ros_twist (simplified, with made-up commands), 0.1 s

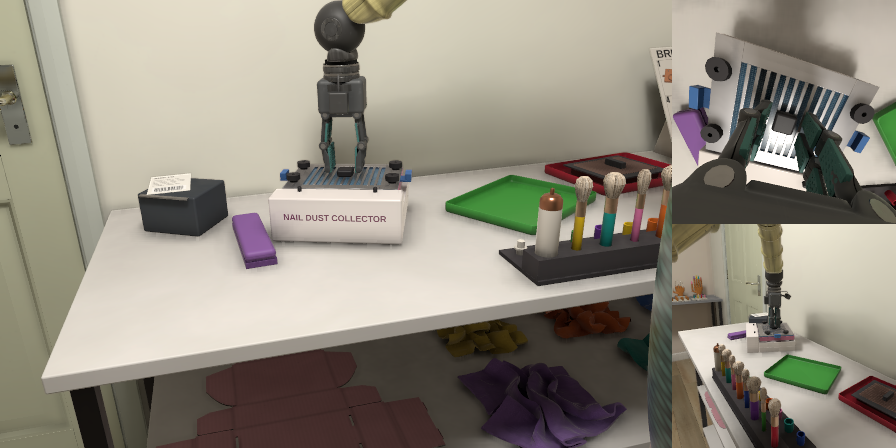R 826 -7 111, 0 0 -100, -64 -77 0, 42. Base. Camera -53 512 387, 81 -46 -37, -50 -86 -4

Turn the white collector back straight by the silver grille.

twist: {linear: {x: -0.002, y: 0.002, z: -0.031}, angular: {x: 0.00, y: 0.00, z: 0.00}}
gripper: {position: 0.042}
cmd_vel: {linear: {x: 0.000, y: 0.000}, angular: {z: 0.00}}
